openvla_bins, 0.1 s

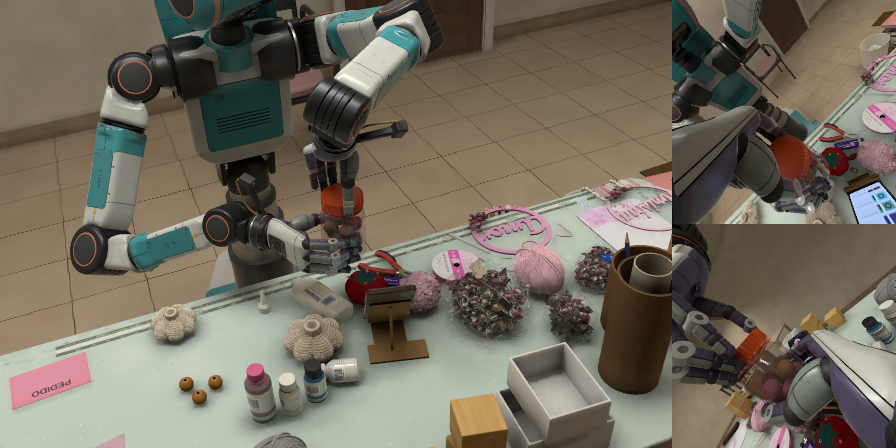R 20 12 1180, 97 -19 12, 21 57 -79, 62, tips 15 8 123, 21 86 122, 4 83 123, -13 85 120, -28 93 103. L 14 -46 1142, 8 84 53, 17 51 -84, 59, tips 14 -9 123, 21 -83 123, 4 -84 123, -13 -77 120, -28 -77 107. Camera 876, -8 -81 -59

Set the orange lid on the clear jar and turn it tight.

128 128 128 128 128 128 130 128 128 129 128 128 128 128 128 128 128 128 128 128 128 128 128 129 127 128 128 128 121 128 128 128 128 128 128 128 128 128 128 128 128 128 128 128
